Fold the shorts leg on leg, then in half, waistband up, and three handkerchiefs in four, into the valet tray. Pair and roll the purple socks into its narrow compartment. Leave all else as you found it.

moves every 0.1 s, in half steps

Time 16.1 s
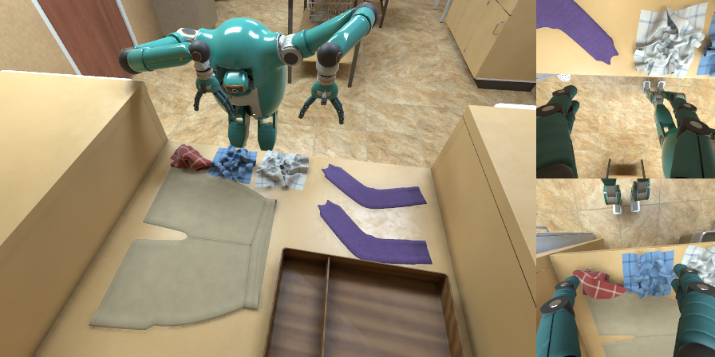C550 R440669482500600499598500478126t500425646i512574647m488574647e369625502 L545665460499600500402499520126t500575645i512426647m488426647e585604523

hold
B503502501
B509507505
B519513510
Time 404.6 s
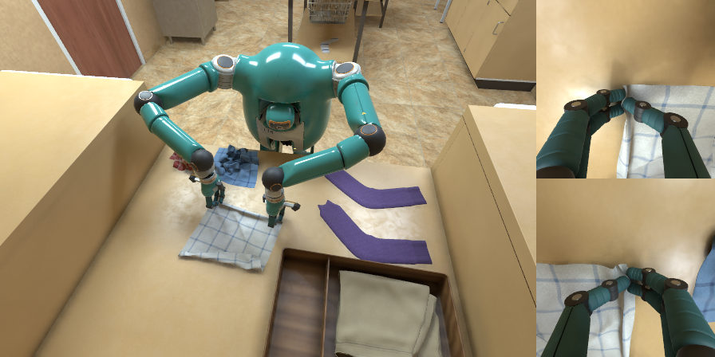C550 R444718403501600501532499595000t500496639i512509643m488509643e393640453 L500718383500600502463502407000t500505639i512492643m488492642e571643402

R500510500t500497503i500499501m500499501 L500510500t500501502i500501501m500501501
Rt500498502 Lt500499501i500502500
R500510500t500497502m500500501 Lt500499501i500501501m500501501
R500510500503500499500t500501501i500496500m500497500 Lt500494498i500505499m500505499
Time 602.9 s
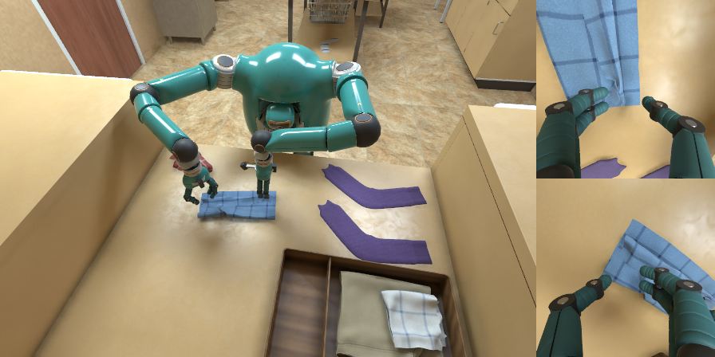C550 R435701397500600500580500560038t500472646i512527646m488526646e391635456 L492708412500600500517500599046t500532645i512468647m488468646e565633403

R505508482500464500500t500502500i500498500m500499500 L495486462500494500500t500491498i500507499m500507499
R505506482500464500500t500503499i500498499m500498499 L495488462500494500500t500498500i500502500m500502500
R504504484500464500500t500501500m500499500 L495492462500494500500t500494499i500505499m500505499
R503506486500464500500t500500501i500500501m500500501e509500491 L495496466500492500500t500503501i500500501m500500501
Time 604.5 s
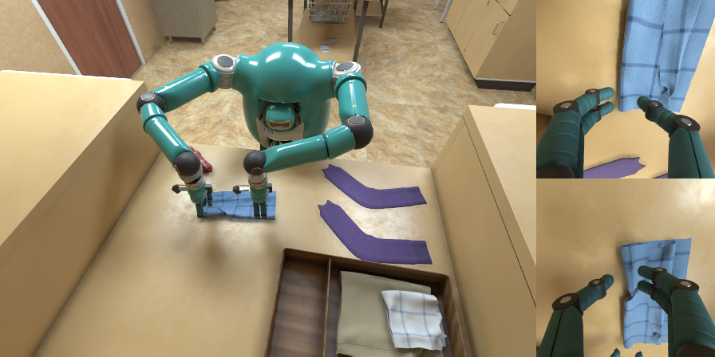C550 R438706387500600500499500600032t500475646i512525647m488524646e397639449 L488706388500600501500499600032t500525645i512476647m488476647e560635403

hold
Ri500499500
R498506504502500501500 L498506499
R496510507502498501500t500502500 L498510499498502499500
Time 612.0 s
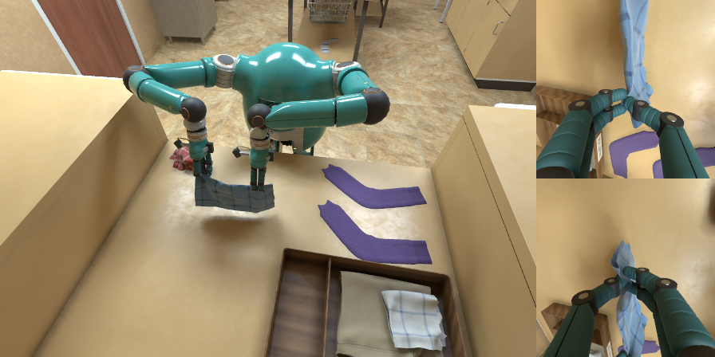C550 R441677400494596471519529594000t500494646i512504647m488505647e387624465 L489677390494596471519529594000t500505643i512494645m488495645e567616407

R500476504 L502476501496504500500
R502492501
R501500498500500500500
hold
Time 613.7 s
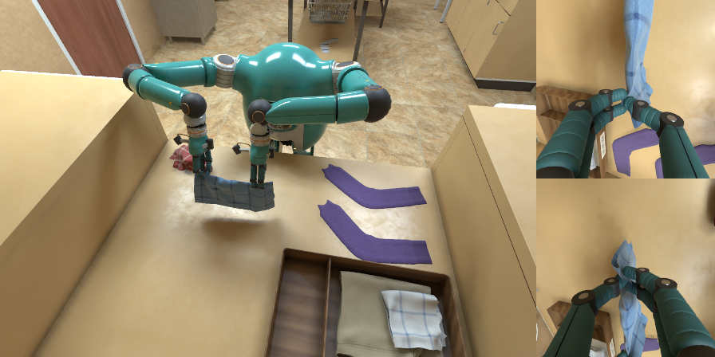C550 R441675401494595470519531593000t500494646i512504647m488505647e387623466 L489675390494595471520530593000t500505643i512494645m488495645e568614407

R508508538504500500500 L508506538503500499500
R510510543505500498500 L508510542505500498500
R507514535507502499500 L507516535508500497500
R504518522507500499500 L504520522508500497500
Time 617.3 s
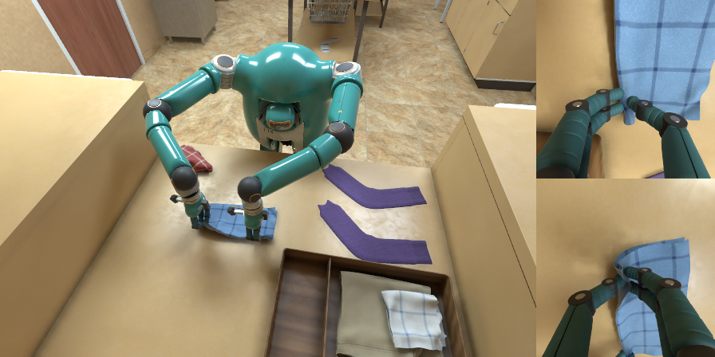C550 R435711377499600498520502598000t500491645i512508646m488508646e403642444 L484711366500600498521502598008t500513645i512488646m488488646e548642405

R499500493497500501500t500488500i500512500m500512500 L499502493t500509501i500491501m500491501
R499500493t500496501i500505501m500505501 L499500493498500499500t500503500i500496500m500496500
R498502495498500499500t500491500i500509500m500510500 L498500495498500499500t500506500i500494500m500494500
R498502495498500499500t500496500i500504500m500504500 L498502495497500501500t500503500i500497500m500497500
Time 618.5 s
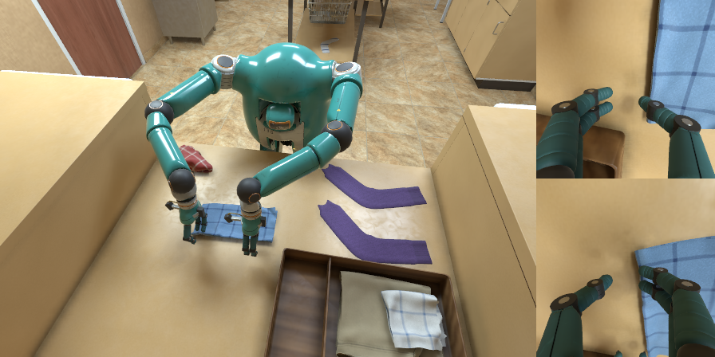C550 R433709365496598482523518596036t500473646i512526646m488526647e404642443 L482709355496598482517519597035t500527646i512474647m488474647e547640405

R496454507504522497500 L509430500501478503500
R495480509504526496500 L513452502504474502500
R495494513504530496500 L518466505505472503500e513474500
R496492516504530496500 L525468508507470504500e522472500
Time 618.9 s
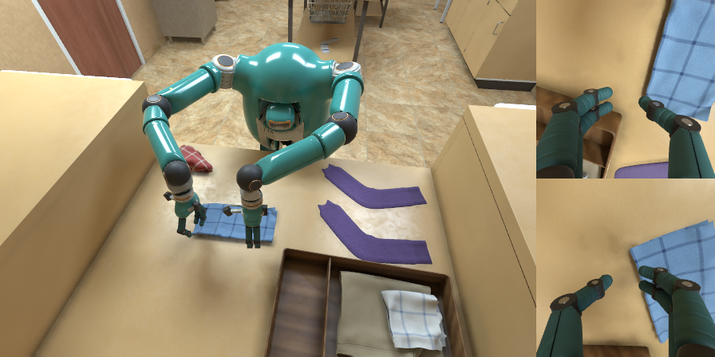C550 R432701367496599485542515590036t500473646i512526646m488526647e404638444 L484695355497598482498518598035t500527646i512474647m488474647e550632405

R499492520504532496500 L532470512507468504500
R500496522504532496500 L537474515507468504500
R499498524506532496500 L541476516507468504500
R496498525505532494500t500499500i500501500m500501500 L543478517507468504500t500501500i500499500m500499500
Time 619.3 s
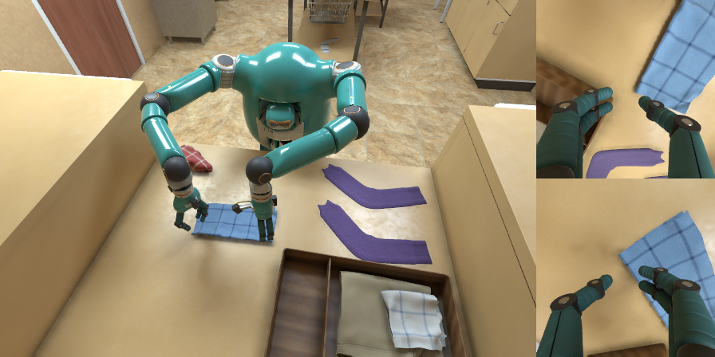C550 R432700371496599489560511579036t500473646i512526646m488526647e402637445 L491690358498599486477514596035t500527646i512474647m488474647e558628404

R498498526505532494500 L543482517505468503500
R498498526504532496500t500498500i500502500m500502500 L545484518507468504500t500502500i500498500m500498500
R500498522504532496500 L544484515507466504500
R499500520504534496500t500498500i500503500m500502500 L544488511507466504500t500503500i500497500m500497500
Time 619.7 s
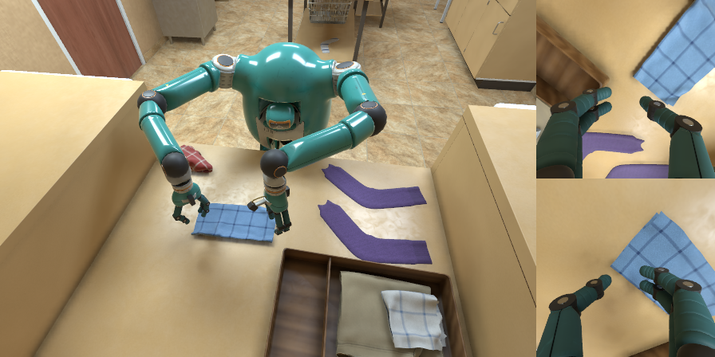C550 R431699377498600493579506560039t500471646i512527647m488528647e399637448 L502685362499600490451508587039t500529646i512473647m488473647e568625404

R500502518504532497500t500498500i500502500m500502500 L542488510505468503500t500502500
R498500517504530497500t500498500i500502500m500502500 L539488511504468500500t500502500i500498500m500498500
R500500518504530497500t500498500m500502500 L539488511504468500500
R501502516503530499500i500501500 L540490509504468500500t500501500m500499500
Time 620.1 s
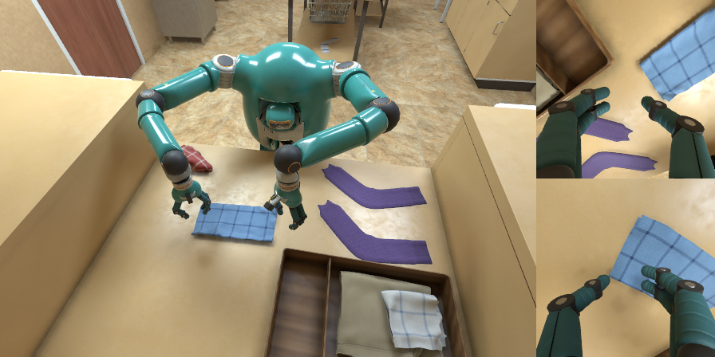C550 R431699381499600496592503540043t500469646i512530647m488530647e397637449 L510683364499600493432505573043t500531646i512470647m488470647e576623405

R501502516503530499500e495492506 L541492507504468500500
R499502515503530499500 L539492506504468500500
R498502513503528499500 L539492506504468502500
R500506513503528499500 L539494506504470502500
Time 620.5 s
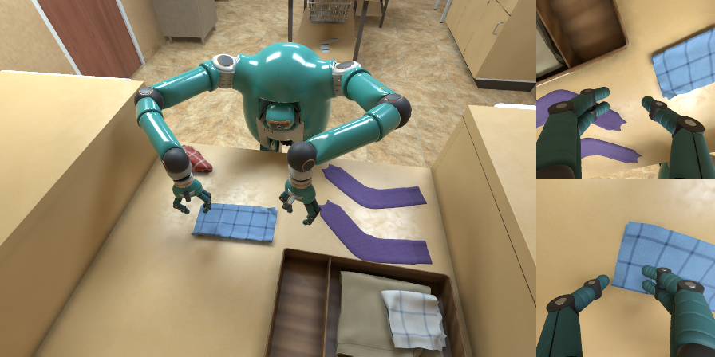C550 R431700384499600497598502521044t500468646i512530647m488530647e396636451 L518681366500600496418503557044t500531646i512470647m488470647e583621407

R501504512501528498500 L539494506504472500500
R501504512501526498500 L538494506503472499500
R501504512503524499500 L536496505503472499500
R499504511503524499500 L536498505504474502500
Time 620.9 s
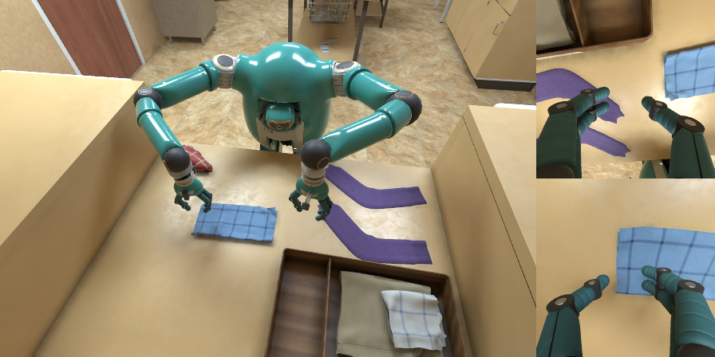C550 R431701387499600499600501500044t500468646i512530647m488530647e395636452 L527680367501600498407501536044t500531646i512470647m488470647e590620409

R500506509503524499500 L536498505504476502500
R501506507501522498500 L532498503503478499500
R502504505500512500500 L520500501503486499500
R499500502500504500500
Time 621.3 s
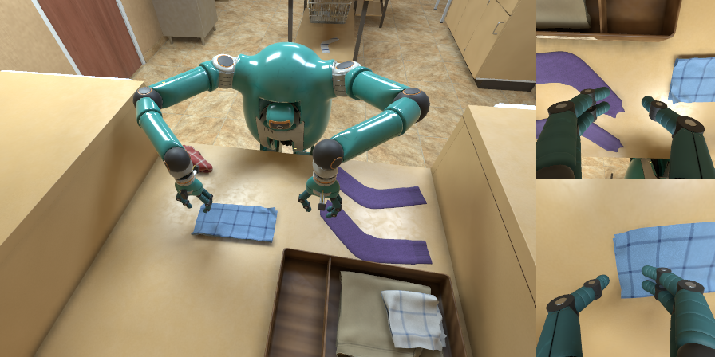C550 R431702388500600500599500485045t500468646i512530647m488530647e394637453 L534679368500600500402500521044t500531646i512470647m488470647e595620410

hold
hold
R487490504500498500500 L472502506
R470478510 L444506512
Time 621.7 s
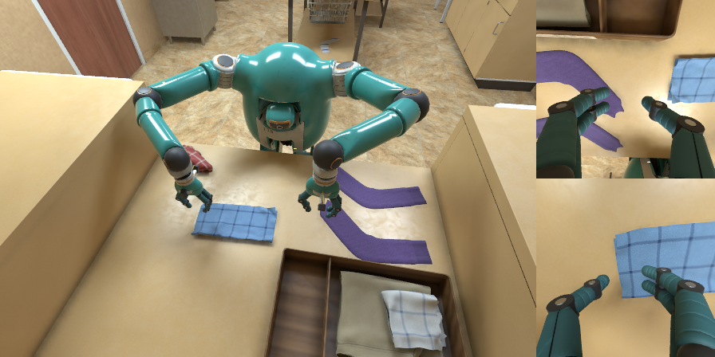C550 R430701389500600500599500485045t500468646i512530647m488530647e394636453 L532680368500600501402500521044t500531646i512470647m488470647e594620410

R461472511500498500500 L427510515498498499500e449496485
R460470513500496500500e483478525 L425514516e445498485
R460466513500496500500 L423516515500498500500e439502487
R461460511499496502500 L422516517
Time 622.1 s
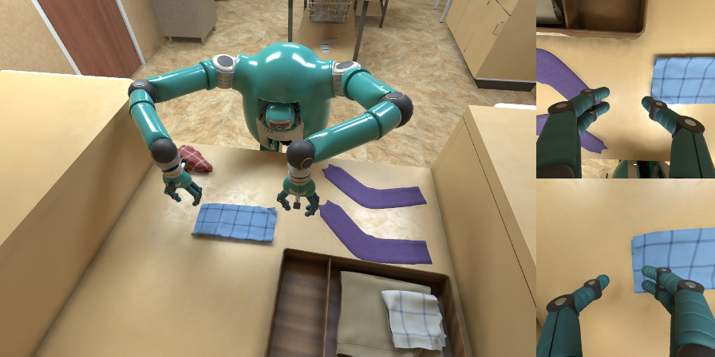C550 R422694391500600499599500487045t500468646i512530647m488530647e390632459 L516682371501600500402501520044t500531646i512470647m488470647e582620407

R460464513500494504500 L419524517500498500500
R461462514498492508500 L418526517
R464460513497492510500 L418526517499498502500
R468460511497492510500 L419526517499498502500
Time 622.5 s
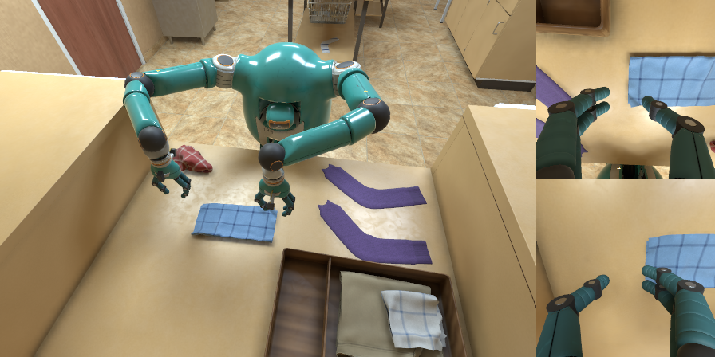C550 R414686394495600498600505492045t500468646i512530647m488530647e387628464 L498688375501600500402500518044t500531646i512470647m488470647e567623405

R470462510498492508500 L422530517
R475468510498494508500 L422532517500498500500
R484480505 L425536516500496500500
L428538513
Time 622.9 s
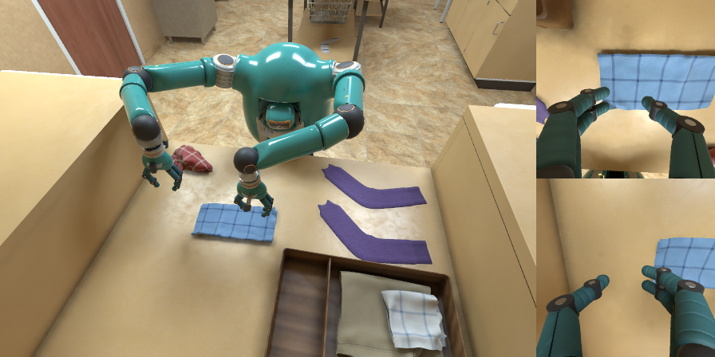C550 R408679396490599496599510496045t500468646i512530647m488530647e385625467 L482694379501600501401501516044t500531646i512470647m488470647e551628406

L432540510499498502500
L436540510499498502500
L441540510500496500500
L448536510
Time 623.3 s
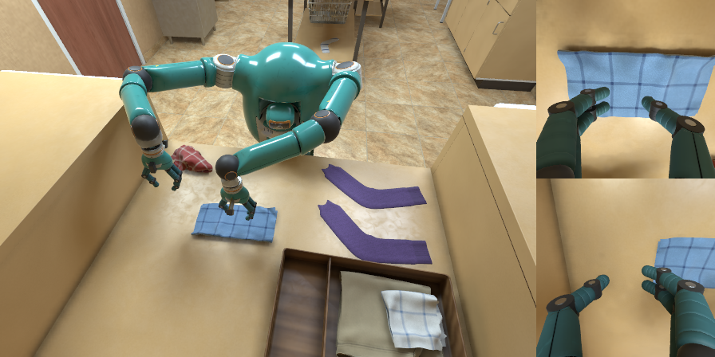C550 R408679396490599496599510496045t500468646i512530647m488530647e385625467 L468703381501600501401500514044t500531646i512470647m488470647e536635409

L468522506
hold
L500500500
hold
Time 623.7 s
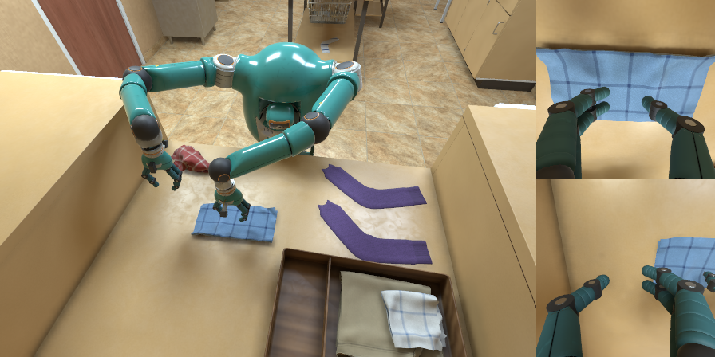C550 R408679396490599496599510496045t500468646i512530647m488530647e385625467 L464706382501600501401500514044t500531646i512470647m488470647e531637412

R500500500
L497508501
L499516502
L499522502
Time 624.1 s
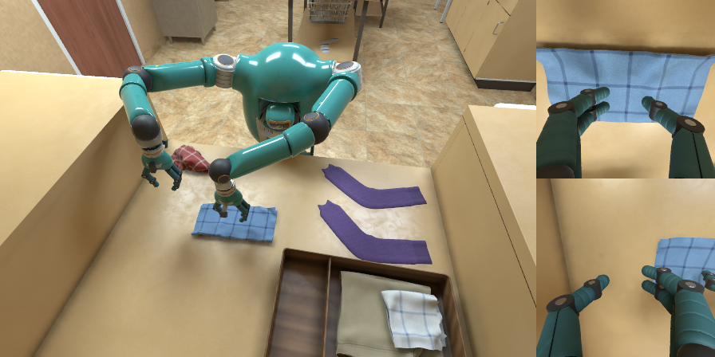C550 R408679396490599496599510496045t500468646i512530647m488530647e385625467 L463707382500600501401500514044t500531646i512470647m488470647e531638412

L499524502t500501500i500499500
L498526504500502500500
L498524504
L499522502
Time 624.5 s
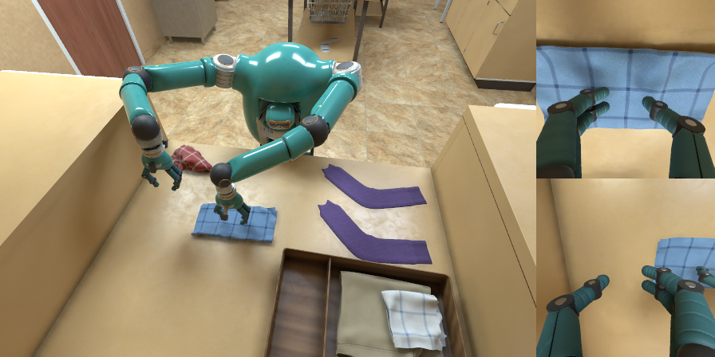C550 R408679396490599496599510496045t500468646i512530647m488530647e385625467 L463713383500600501401500515045t500532646i512469647m488470647e531641412

L499520502
L499512502
hold
hold
L500500500
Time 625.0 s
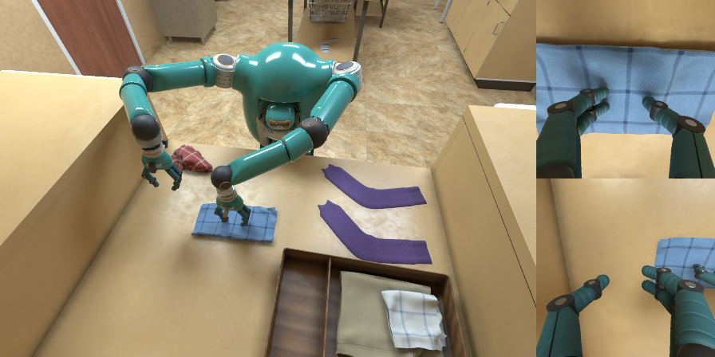C550 R408679396490599496599510496045t500468646i512530647m488530647e385625467 L463715383500600501401500515045t500532646i512469647m488470647e530643412

L500504500
L500508500
L500510500
L500510500
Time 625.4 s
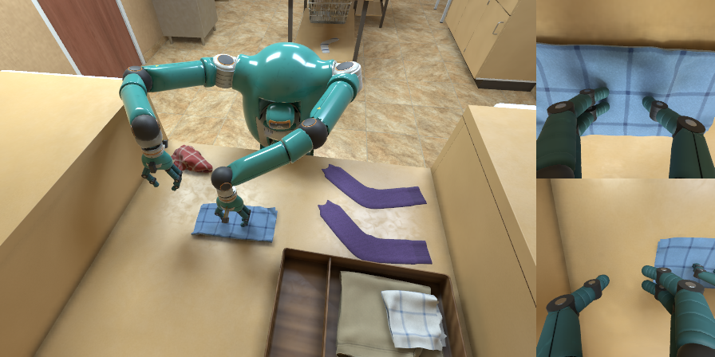C550 R408679396490599496599510496045t500468646i512530647m488530647e385625467 L463717383500600501401500515045t500532646i512469647m488470647e530643412

L500510500m500499500
L500512500
Lm500499500
hold
L500510500
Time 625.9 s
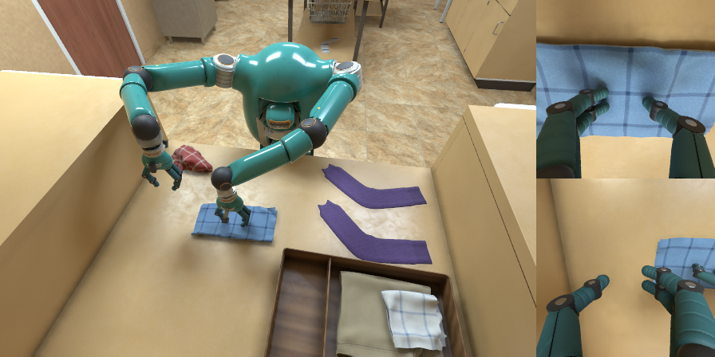C550 R408679396490599496599510496045t500468646i512530647m488530647e386625467 L463717383501600500401501515045t500532646i512469646m488469646e530644412

hold
hold
L500508500500502500500
L500508500498502499500
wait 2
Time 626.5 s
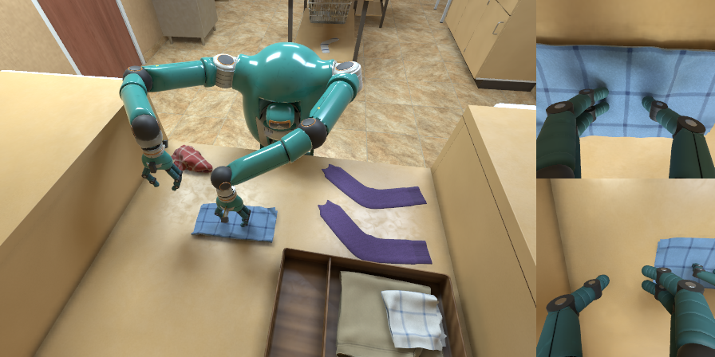C550 R408679396490599496599510496045t500468646i512530647m488530647e385625467 L463717383501600500401501515045t500532645i512469647m488469646e530643412

Lt500498500i500502500m500502500
L500510500t500493498i500506499m500505499
Lt500485497i500511498m500511498
Lt500478493i500517496m500517496
L500508500501500498500t500480493i500517496m500517496
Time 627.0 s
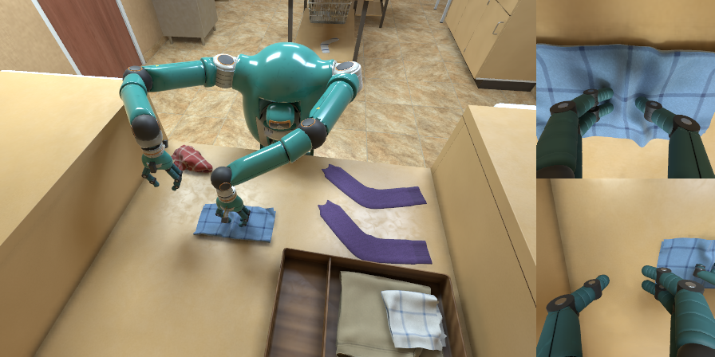C550 R408679396490599496599510496045t500468646i512530647m488530647e385625467 L463717383501600499401501515022t500518642i512478645m488478644e530644412

Lt500488497m500512498
L500506500t500498501i500505500m500504500
L502506501498500499500t500504504i500500502m500500502
L500508500t500504503i500499502m500498502
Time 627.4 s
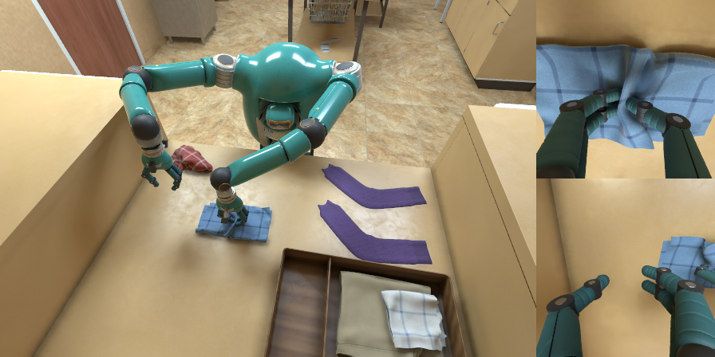C550 R408679396490599496599510496045t500468646i512530647m488530647e385625467 L463718383502600499401502515003t500509641i512488643m488489643e529644413

L500510500t500507504i500495503m500495503
L500510500501500498500t500509504i500493503m500493503
Lt500510504i500493503m500492503
Lt500509504i500494503m500494503
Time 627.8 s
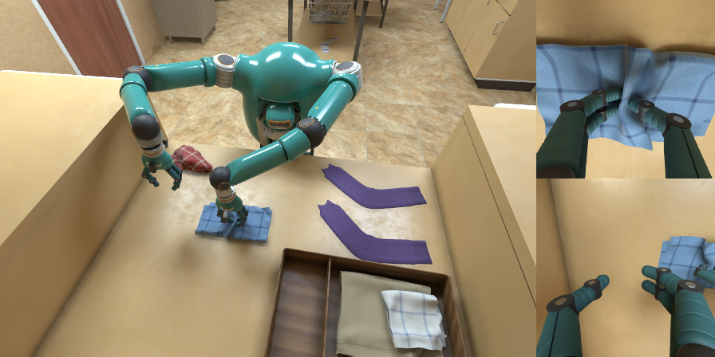C550 R408679396490599496599510496045t500468646i512530647m488530647e385625467 L463718383503600499401503515008t500512642i512486644m488487644e528644413

L502512501501500498500t500509504i500495503m500495503
L502512501t500503502i500498501m500497501
L502510501t500495499i500504499m500504499
L502510501499502497500t500487495i500510497m500510497
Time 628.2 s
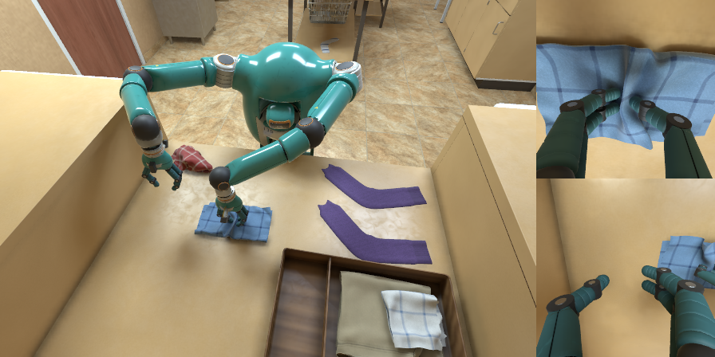C550 R408679396490599496599510496045t500468646i512530647m488530647e385625467 L463717383503600499401503515012t500514643i512485645m488485645e528644413

Lt500482492i500515495m500515495
L499506502501500498500t500485493i500513495m500513496
L500506500i500512495m500511496
L500508500501500498500t500486493m500511496
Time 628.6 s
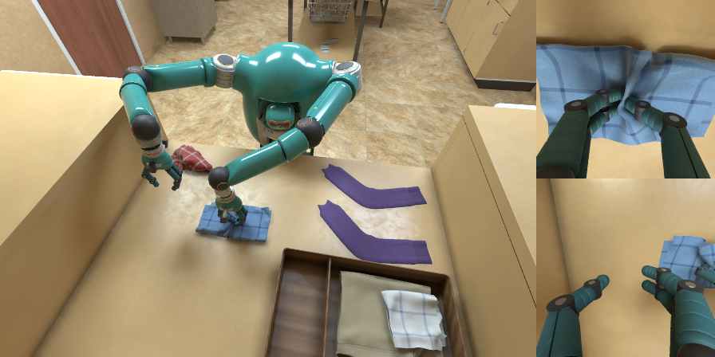C550 R408679396490599496599510496045t500468646i512530647m488530647e385625467 L463718383504600499401504515000t500507642i512491644m488491644e527644414

L502508501499500497500i500512496
L502510501
hold
Li500512495m500512496
hold
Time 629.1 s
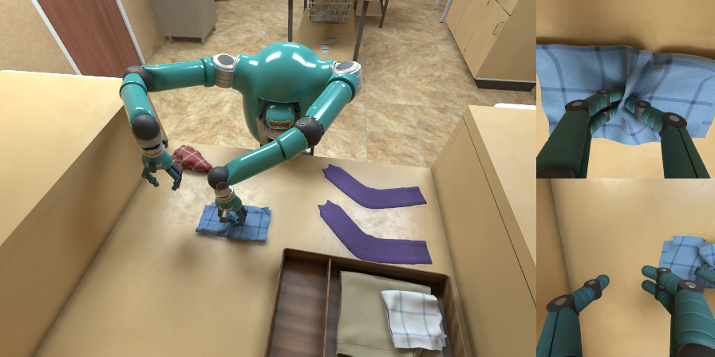C550 R408679396490599496599510496045t500468646i512530647m488530647e385625467 L463718383505600498401506515000t500507642i512491644m488491644e527644414

Lt500485493
L500510500m500512495
hold
Lt500485492i500513495
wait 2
L502494501
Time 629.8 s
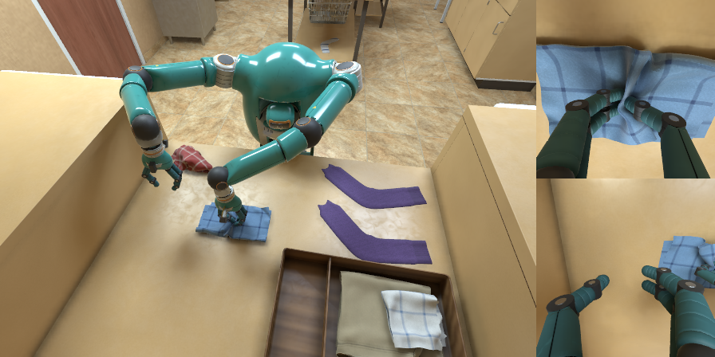C550 R408679396490599496599510496045t500468646i512530647m488530647e385625467 L463717383505600498401506515000t500507642i512491644m488491644e526644414

L503480499502500501500
L501466498503500504500m500513495
L503460499502500505500t500485492
L502458501502500505500
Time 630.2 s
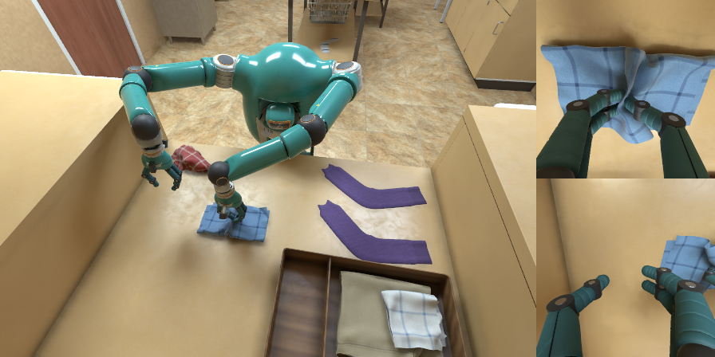C550 R408679396490599496599510496045t500468646i512530647m488530647e385625467 L463711383503600500401503516000t500506642i512492645m488491645e529640413

L500458500i500513494
L500458500501500503500t500484492m500513494
L500456500500500504500
L502454501498500504500
